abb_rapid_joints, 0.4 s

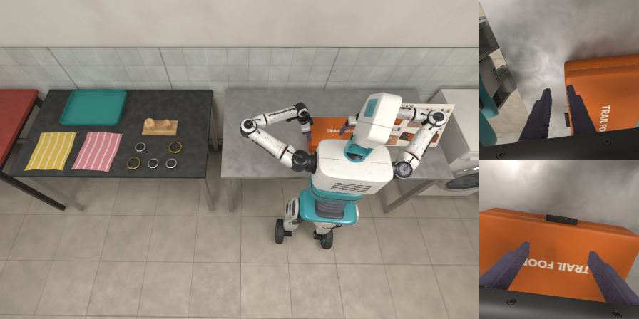R joints 112 35 -100 121 100 -82 78, 384 -106 205, 13 1 -99, -10 100 0, 100. L joints 98 63 -88 130 108 -74 -17, 334 142 199, -2 -38 -93, 99 11 -7, 26. Torso joints 387. Base. Camera -598 459 1530, 48 6 -87, 11 -99 -1
T_ROB_R: MoveAbsJ [112.4,35.0,-99.9,120.8,100.1,-82.1,78.5], vmax, fine, tool0;
T_ROB_R: g_MoveTo 99.9;
T_ROB_L: MoveAbsJ [97.9,62.9,-88.3,130.0,108.3,-74.5,-16.5], vmax, fine, tool0;
T_ROB_L: g_MoveTo 26.2;
Set_torso [386.7];
Set_base [0.0,0.0,0.0];

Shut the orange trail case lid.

T_ROB_R: MoveAbsJ [112.6,34.2,-98.6,116.4,103.9,-84.5,74.8], vmax, fine, tool0;
Set_base [-0.1,0.0,0.0];
